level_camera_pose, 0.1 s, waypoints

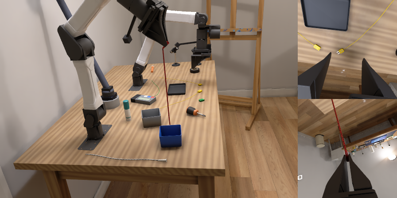R 29 175 864, 71 65 -25, 41 -11 90, 8. L 199 434 1456, -6 100 -1, 24 3 97, 75. Camera 550, -4 39 92, 99 11 0
R507544466571565475541489590008 L550608614494600499524503597075

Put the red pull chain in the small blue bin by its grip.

R507553467571566475542489590000
